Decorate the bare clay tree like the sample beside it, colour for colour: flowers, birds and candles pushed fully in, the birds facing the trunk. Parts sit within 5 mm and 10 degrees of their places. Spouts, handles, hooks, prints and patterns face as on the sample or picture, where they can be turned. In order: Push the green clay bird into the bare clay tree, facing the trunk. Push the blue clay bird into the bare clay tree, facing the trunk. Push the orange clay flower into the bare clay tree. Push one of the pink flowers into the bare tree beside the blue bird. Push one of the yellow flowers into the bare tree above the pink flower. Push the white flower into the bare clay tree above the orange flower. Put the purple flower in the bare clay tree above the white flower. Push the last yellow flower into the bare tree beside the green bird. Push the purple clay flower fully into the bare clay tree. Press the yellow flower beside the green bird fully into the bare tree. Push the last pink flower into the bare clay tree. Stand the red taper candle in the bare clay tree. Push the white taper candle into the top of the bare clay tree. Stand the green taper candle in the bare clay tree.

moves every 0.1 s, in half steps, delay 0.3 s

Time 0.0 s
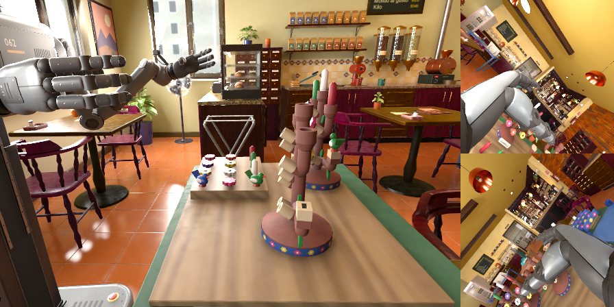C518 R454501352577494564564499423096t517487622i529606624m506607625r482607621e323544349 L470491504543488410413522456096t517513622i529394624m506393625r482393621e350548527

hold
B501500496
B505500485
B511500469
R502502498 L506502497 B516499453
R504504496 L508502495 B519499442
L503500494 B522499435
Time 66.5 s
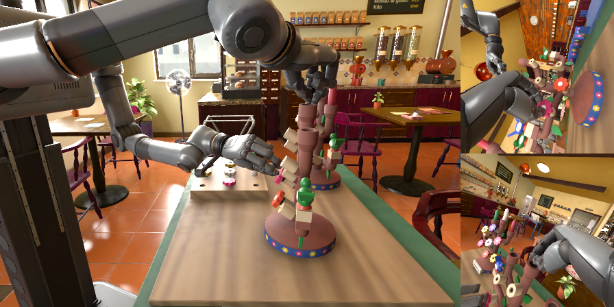C518 R538513373528583548581452534000t516546621i524552625m506551623r487542558e419498341 L526560393586548483482560578012t517467624i525438626m506440625r487460567e409557470

R504536496t501502498i500495498m500496500r500501498 L502502498t500503500i500497500m500497499
R504528496501502506500t500495501i500499500m500500502r500501498 L496498500t500509500i501491500m500492499
R502518498500504504500r500499501 L486490505500500502500t500514500i501486500m500487499
R500504500500506502500t500497500r500498503 L472476517501496510500t500517500i502483500m500483500
R500494500r500498504 L461466532500494522500t500518500i502483500m500483500
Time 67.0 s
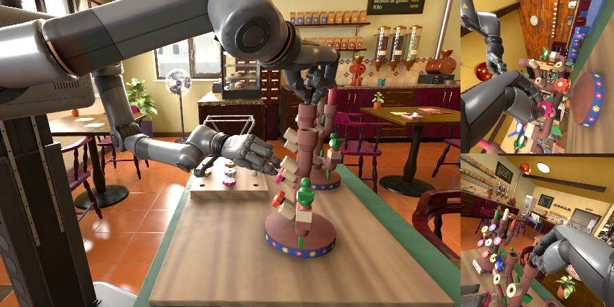C518 R538512373528583548581452534000t516544621i524552625m506551623r486544556e419498341 L525560393586548483482560578010t517467623i525440625m506439625r487460567e409557470

R500492504502502502500m500499500r500499504 L464462556501492528500
Rt501506498i500497498m500497498r500499503 L472464575501492532500m500494500
Rt503518493i499491496m500491495 L481470586502492534500
Rt503521491i499489495m500490494r500501498 L488482592502490536500
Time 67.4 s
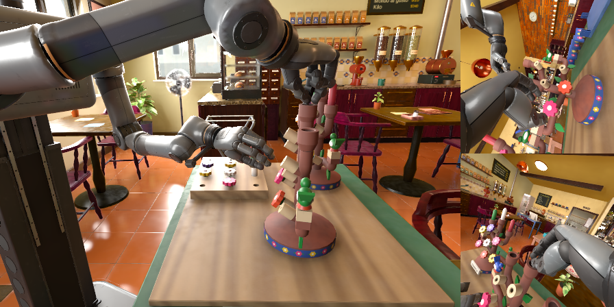C518 R538512372529583548583453531000t516539622i524551625m506551624r487542558e417500339 L519555397582555485475558578045t517484623i526422625m506422624r487460567e408557480

R500500496t502512496i499494498m500494497r500501497 L492490591502490536500
Rt501503499i500498499m500499499 L493496589502492534500
Rt500497501i500501500m500501501r500501498 L490504592504490534500
Rm500501501r500500499 L488510592504490534500e492466553
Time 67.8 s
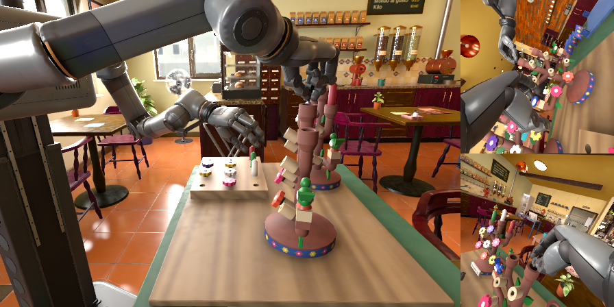C518 R538511373529583548583453531000t516542621i524550624m506549623r487541560e418500339 L514550413569572490459550576058t516491623i527416625m506416624r487460567e413551500

Rr500500501 L483518590502490534500e485468548
Rr500499503 L481526586502490534500e481470544
Ri500499500 L478538581504490536500
Rr500499503 L478548573504490536500
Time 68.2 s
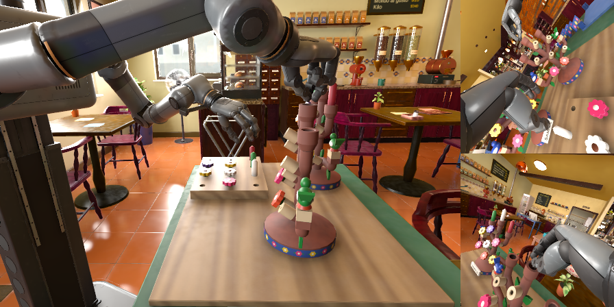C518 R538511373529583548583453531000t516540621i524552625m506550624r486543557e417500339 L511550437545589496440534573059t516491623i527416625m506416624r487460567e413543514

L480560558504490534500
L482566542501492530500
Rm500499499 L489558525503494524500
Rt500501500i500498499 L495542513502496516500
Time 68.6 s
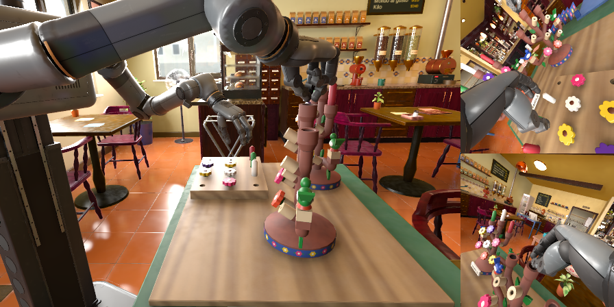C518 R538511373529583548583453531000t516540622i524552625m506550624r487542560e417500339 L506557453524597500429518568059t516491623i527416625m506416624r487460567e408537523

L498522504
Ri500498500m500499500 L500508500
L500502500
hold
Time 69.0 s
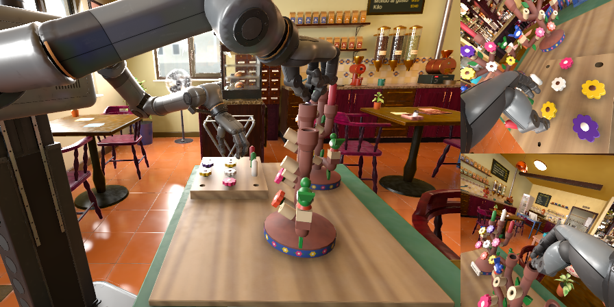C518 R538511373529583548583453531000t516540622i524551625m506550624r487541561e417500339 L502571461502600501423501564059t516491623i527416625m506416624r487460567e407536524

Ri500498499
hold
L500502500t500496500i500503500m500503500
L500510500t500493500i499505500m500505500
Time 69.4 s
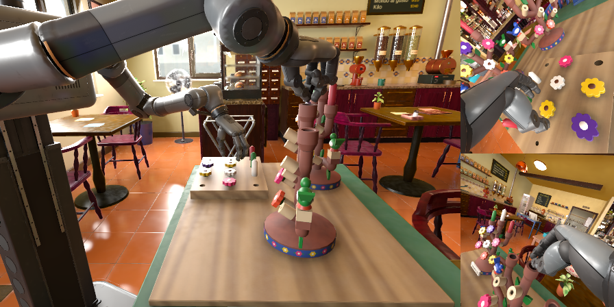C518 R538511373529583548583453531000t516540622i524551625m506550624r487541561e417500339 L502572462502600501423500564059t516491623i527416625m506416624r487460567e407536524

L500518500
Rt500502500 L500522500t500495500i500505500m500505500
L500520498t500496500i500505500m500505500
L500520498500498500500t500496500i500505500
